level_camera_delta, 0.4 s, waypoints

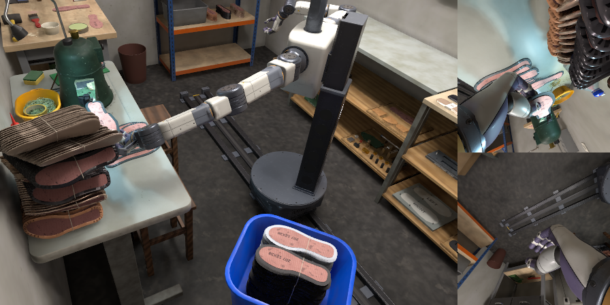R 290 821 2208, -72 31 62, 24 95 -20, 21, tips 15 29 124, 21 64 125, 3 65 125, -12 65 122, -28 67 109. L -381 802 1004, -80 -9 59, 8 -100 -5, 0, tips 15 -36 124, 22 -50 125, 4 -51 123, -12 -50 121, -28 -49 109. Base. Camera 1706, 4 65 76, 100 -6 0

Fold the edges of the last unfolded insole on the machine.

R500500500500500500501t500500500i500500500m500499500r500500500l500500500 L497500501500500500501t501487495i499509496m500502499r500501499l500499500 B500500500
